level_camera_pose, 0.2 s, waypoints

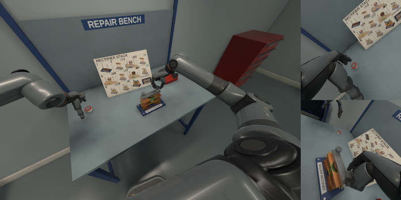R 48 432 526, -1 100 0, -95 -2 32, 19, tips 17 26 123, 25 62 125, 6 61 124, -13 40 59. L -363 418 333, 0 100 1, 42 1 -91, 96, tips 17 13 122, 29 -106 123, 6 -107 125, -18 -107 121. Base. Head -19 47. Camera 594, 0 73 68, 100 0 0
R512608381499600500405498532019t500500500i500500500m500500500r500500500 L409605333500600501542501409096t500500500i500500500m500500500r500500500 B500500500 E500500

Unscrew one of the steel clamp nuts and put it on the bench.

R512608381498600501402498519004t501513497i499490497m500493497r500501498 L409604333
